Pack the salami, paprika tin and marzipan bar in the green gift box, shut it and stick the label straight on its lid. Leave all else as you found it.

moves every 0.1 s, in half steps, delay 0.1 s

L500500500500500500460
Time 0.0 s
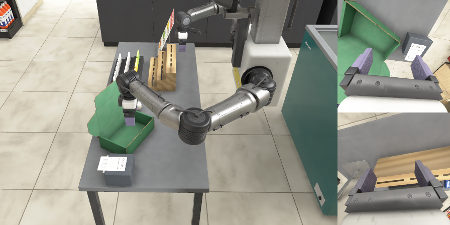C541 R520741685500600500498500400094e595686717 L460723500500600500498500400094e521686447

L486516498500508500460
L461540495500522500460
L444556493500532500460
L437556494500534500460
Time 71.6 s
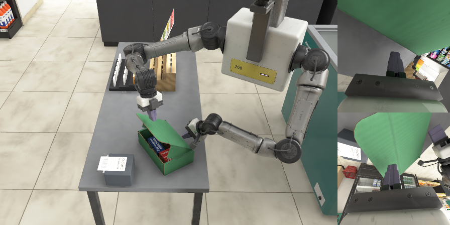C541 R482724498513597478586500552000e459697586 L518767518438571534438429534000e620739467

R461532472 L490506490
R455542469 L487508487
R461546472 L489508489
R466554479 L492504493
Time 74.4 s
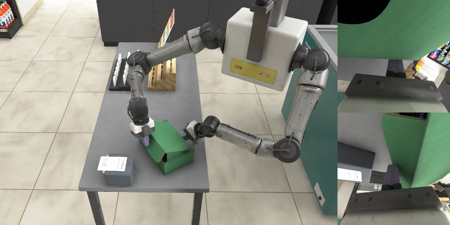C541 R474754493512597478585501552000e463708584 L516768515438571534438429534000e619738466

R524476512
R525488513
R525500513
R513512507
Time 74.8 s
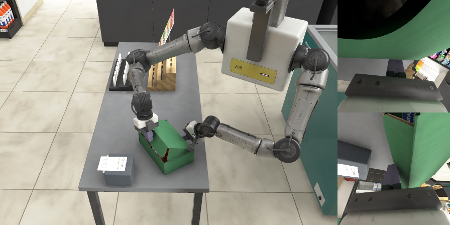C541 R479751495512597478585501552000e462707587 L516768515438571534438429534000e619738466

R503518500
R496522495
R496524495
R496524495
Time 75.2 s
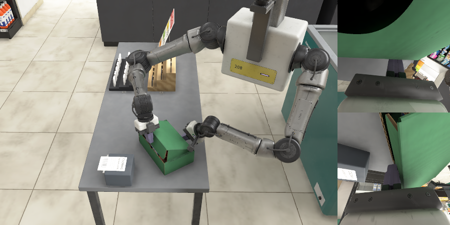C541 R478755495513597478585501552000e463709586 L516768515438571534438429534000e619738466

R496522495
R498514497
hold
hold
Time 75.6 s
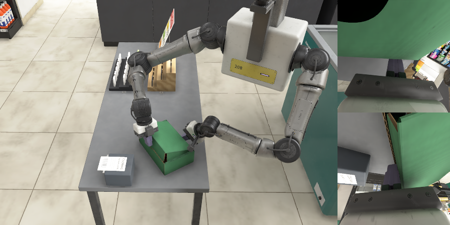C541 R477758494513597478585500552000e463710585 L516768515438571534438429534000e619738466

hold
R493488495
R485472491
R485444491 L496500498500500500500
R496428498 L499498498
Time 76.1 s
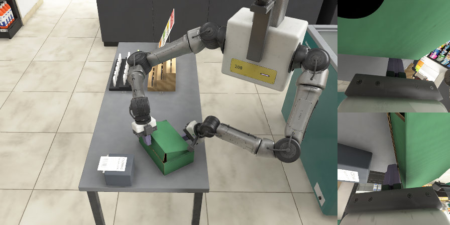C541 R475752493513597478585500552000e462708584 L515768515438571534438429534000e619738466

R515434509 L509490505
R533458520 L521478514
R538490523 L529470518
R533516520 L527464515
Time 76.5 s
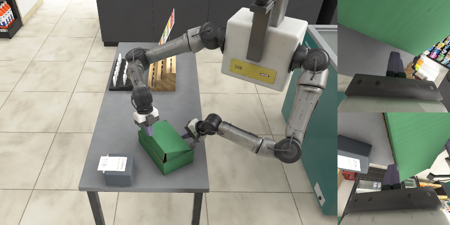C541 R480742496513597478585500552000e461704587 L519764517438571534438429534000e621738465

R516538510 L519454511
R500548500 L515444509
R495552497 L513440510
R498550497 L513444510
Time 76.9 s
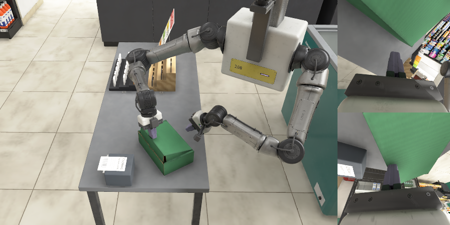C541 R481751497513597478585500552000e462708588 L523753520438571534438429534000e621735463

R499544498 L509466505
R499536498e503508498 L504488502
R500522500e500502497
R500508500
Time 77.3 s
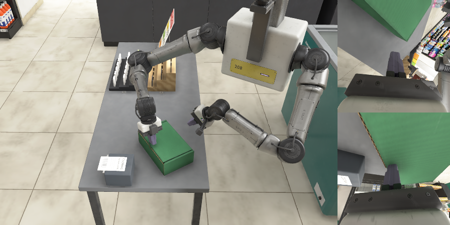C541 R481759496513597478585500552000e463710587 L524748520438571534438429534000e620734461

R500502500
hold
R500496500 L499500498500498500500
R500468500 L495498497500486497500
R497436500498500501500 L488496494501472494500
R489434499489496509500 L485494494501466494500
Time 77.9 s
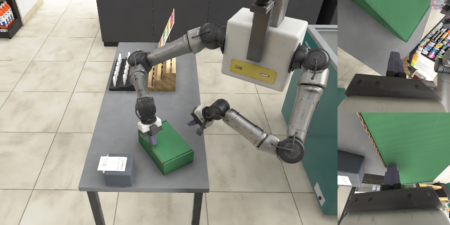C541 R481754496513597478585500552000e462707588 L523748520437572530435430530000e618735463

R482452496480490516500 L485494491501466494500e483522531
R478470497475488520500 L488496491501466494500e482520532
R472480497473488521500 L489496493499464493500
R465486497472486522500 L487494493498464494500
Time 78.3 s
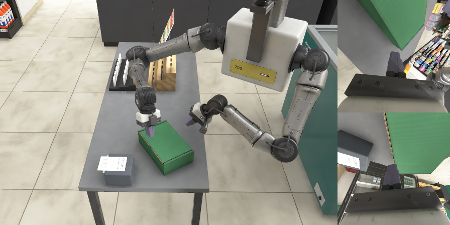C541 R477745496504593464581518556000e461703594 L520747518434574513426433511000e614739470

R459490499472486522530 L487496493499466496500
R454490500469488522500 L488496491501466494500
R452492500470488521500 L491496492499466493500
R446494499472488522500 L489494493499466493500
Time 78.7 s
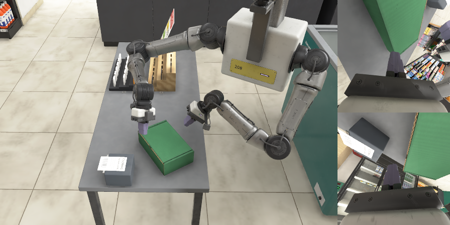C541 R468742495494583445570543557000e461700603 L518746516437577496423437492000e609741476

R443494499472488522500 L488494491501466494500
R442494500472488522500 L488494491501464494500
R439494500472488522500 L489496493499464493500
R438494498472486522500 L489494493499466493500
